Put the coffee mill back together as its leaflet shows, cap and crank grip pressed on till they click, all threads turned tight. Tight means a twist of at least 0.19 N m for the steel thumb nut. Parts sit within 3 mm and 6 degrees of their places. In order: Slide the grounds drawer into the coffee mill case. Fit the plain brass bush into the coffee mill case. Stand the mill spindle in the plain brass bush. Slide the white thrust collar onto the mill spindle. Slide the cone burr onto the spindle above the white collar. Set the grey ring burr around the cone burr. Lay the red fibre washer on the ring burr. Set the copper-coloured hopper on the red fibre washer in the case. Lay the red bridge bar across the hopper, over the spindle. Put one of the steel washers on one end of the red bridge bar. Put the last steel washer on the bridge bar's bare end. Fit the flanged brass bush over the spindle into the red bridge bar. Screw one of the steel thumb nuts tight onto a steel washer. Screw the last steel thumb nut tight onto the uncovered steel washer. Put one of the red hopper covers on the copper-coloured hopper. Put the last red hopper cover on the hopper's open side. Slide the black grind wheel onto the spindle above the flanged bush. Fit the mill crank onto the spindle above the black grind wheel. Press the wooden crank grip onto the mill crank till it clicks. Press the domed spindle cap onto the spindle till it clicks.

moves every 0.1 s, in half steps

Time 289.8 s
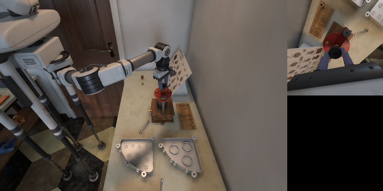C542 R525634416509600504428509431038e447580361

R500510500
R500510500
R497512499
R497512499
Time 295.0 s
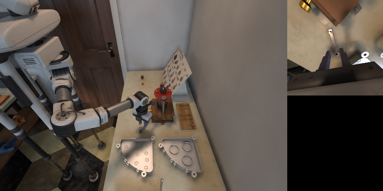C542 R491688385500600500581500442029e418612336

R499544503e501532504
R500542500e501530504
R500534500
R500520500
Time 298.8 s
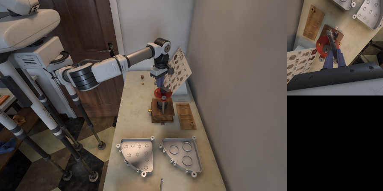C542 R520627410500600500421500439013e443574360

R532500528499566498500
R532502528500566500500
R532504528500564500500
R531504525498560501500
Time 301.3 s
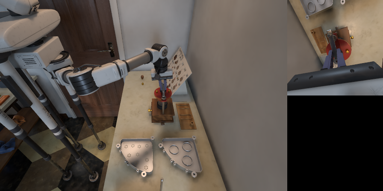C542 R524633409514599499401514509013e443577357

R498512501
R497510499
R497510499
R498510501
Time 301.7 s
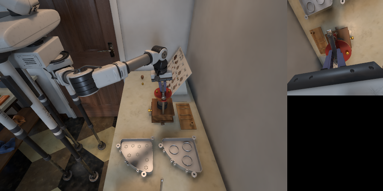C542 R524636409514599499401514509013e442578357

R500510500500500504500
R501508502501500513500
R503508501500496517500
R503508501501492515500
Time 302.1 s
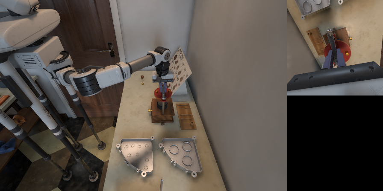C542 R524638409506600499400506508013e445580359

R504508500500490511500
R503506501500492506500
hold
R500502500501500502500
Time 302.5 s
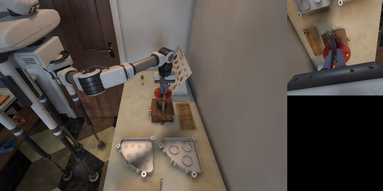C542 R525639409501600500400501502013e448581361

R500500500
R500500500500500500510
hold
hold
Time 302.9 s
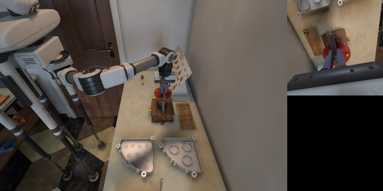C542 R525639409500600500400500503013e448581361

hold
hold
hold
hold
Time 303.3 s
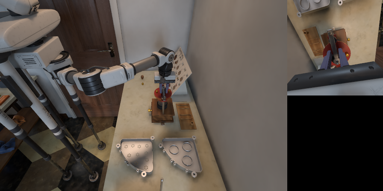C542 R525639409500600500400500503023e448581361

hold
R500482500
R501462502500500500521
R498434507500496500500
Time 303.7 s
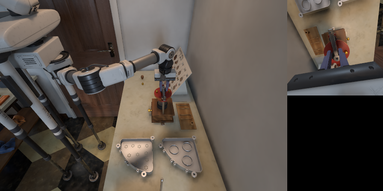C542 R525634409500600500400500502023e448580362

R494420519500490500500
R486444552500468500500
R476484584500446500500
R472518601500440500500
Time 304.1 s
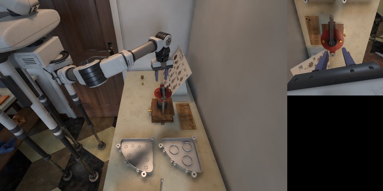C542 R521625422501600500403501474044e449575366

R470534601500444500500
R469544599501448502500
R470550597501448502500
R472552596500448500500e536536540
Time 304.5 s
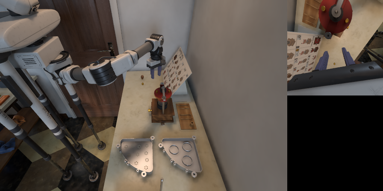C542 R515633441500600500418500442044e456579373

R471554594500448500500e535536542
R471554594502448499500
R471552594502446499500
R471552594501446502500
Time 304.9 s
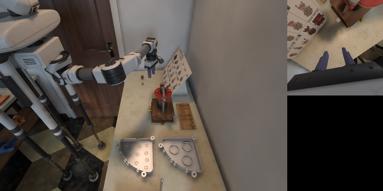C542 R508646464500600500452500412044e464586384

R473554593500446500500
R472554596500448500500
R471552594500448500500
R471554594503446501500
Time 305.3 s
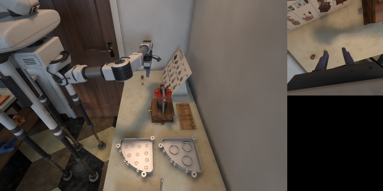C542 R503658485500600499490499400044e471593399

R471554594503446501500
R473554593500448500500
R471552594500448500500
R471552594502446499500
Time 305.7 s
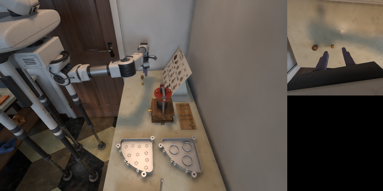C542 R497669506499600499530500405044e474600417

R471552594502446499500
R473552592502448499500
R473550587500452500500
R480538565500464500500
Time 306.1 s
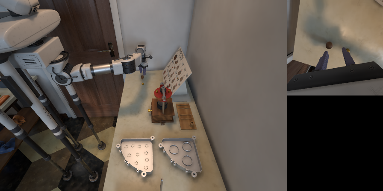C542 R491680525500600499563500423044e472608437

R488524543502476499500
R495510521502488499500
hold
R500500500
hold
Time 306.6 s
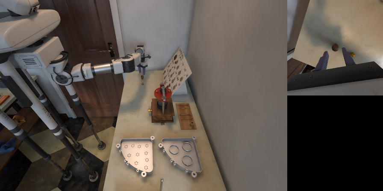C542 R490683529500600500569500428044e471610442

R499502498
R501510497
R502522499
R500534500
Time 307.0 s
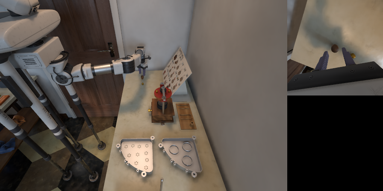C542 R490686529500600500569500428044e471611442

R498540501
R500542500
R500540500
R500534500
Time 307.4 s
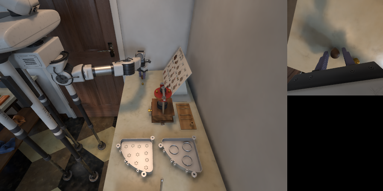C542 R490694529500600500569500428044e470615443

R500526500
R500514500
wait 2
R500500500500500500460
R500500500500500500460
R500500500500500500460
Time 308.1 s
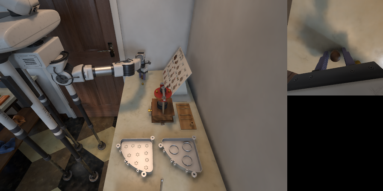C542 R490697529500600500569500428044e470617444

hold
hold
R499500498500500500466
hold
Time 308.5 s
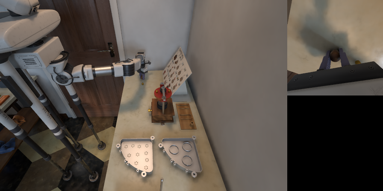C542 R490697529500600500569500428026e470617444

hold
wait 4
R500482500
R502464495
R509444473500504500500
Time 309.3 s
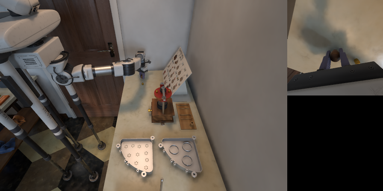C542 R490694528500600500569500428026e470615443

R514432448501510502500
R519432425501514502500
R522438411501514502500e513468403
R523440408501514502500e506472404
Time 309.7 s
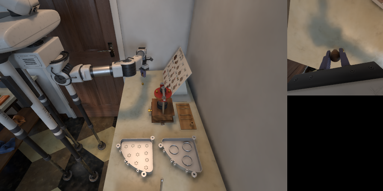C542 R494679514500600501562501422026e474607426

R523442408501516502500
R524442410501516502500
R523444408501514502500
R523440408501514502500
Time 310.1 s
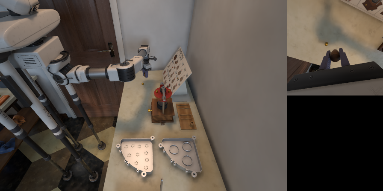C542 R498667493499600502553502415026e473600406

R523442408501516502500
R523442408501516502500
R523442408501516502500
R523442408500516500500
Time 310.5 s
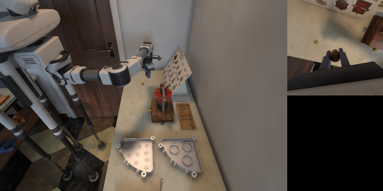C542 R503654473498600503543504410026e468594389

R521442409500514500500
R524442410501514502500
R524442410501516502500
R523442408501516502500
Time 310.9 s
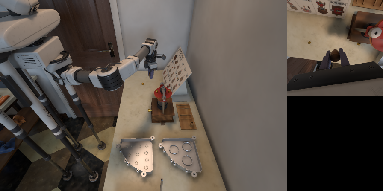C542 R508641453498600505532505405026e460587375

R523442408500516500500
R523444408500514500500e463486454
R524446405501514502500
R525454403503516501500
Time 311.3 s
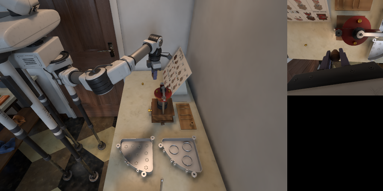C542 R513629433498600506521506402026e452584365

R526462400502516499500
R525480396500518500500
R526494394500520500500
R527510396500518500500
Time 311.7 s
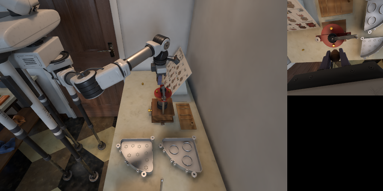C542 R518624410499600507508507401026e445582357

R523518403503516501500
R517518427502512499500
R512514453500508500500
R507508478
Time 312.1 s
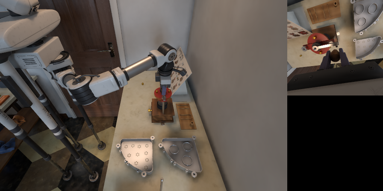C542 R522627395500600508499508400026e441585353

hold
hold
hold
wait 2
R502504499
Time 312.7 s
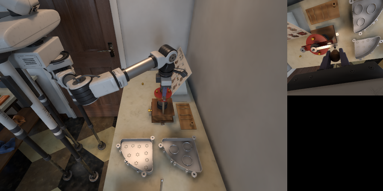C542 R522627393500600508498508400026e441585353

R504508500
R506510500
R506510500
R504510500
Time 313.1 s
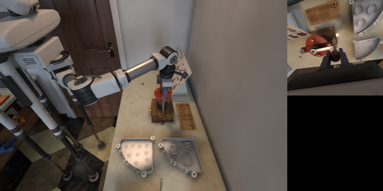C542 R524629393500600508498508400026e442586354

R503510501499500498500
R503510501
R503512501
R501512502
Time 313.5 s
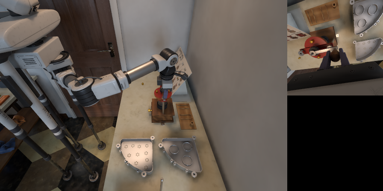C542 R524632393500600508498508400026e442587353

R501510502
R500510500
R500512500
R500512500
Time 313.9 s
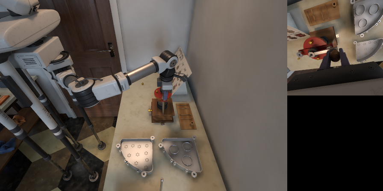C542 R524634394500600508498508400026e442588353

R499512503
R499512503
R500512500
R500512500
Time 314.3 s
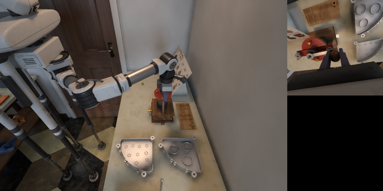C542 R524637394500600508498508400026e442590353

R501510502
hold
R500500500
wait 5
R500504500
R500510500499500503500
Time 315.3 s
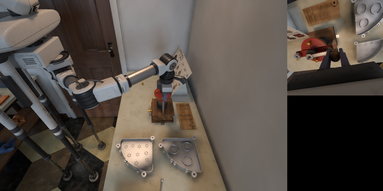C542 R524638394500600508498508400026e442590353

R501514502
R501518502
hold
hold
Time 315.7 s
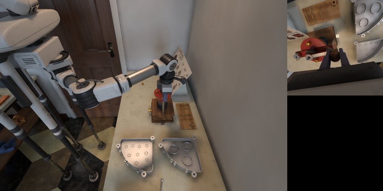C542 R524638394500600507498507400026e443590353

hold
R503508501
R502500499501500502511
hold
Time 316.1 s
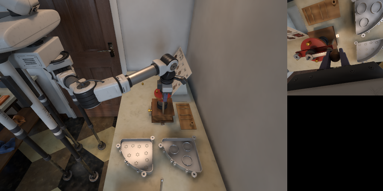C542 R524638394499600508498508400026e443590353

hold
hold
R501500502
hold
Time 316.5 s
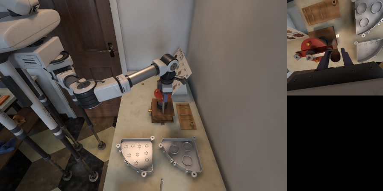C542 R524638394499600508498508400037e443590353

hold
hold
R500484500
R501464497
R501434497
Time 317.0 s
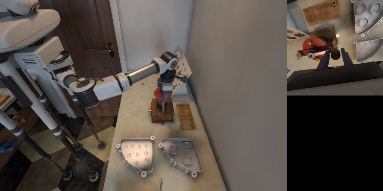C542 R524636394499600508498508400037e443588354

R498414501500500500497
R493420522499494498500
R485446546498486501500
R476482573498480501500
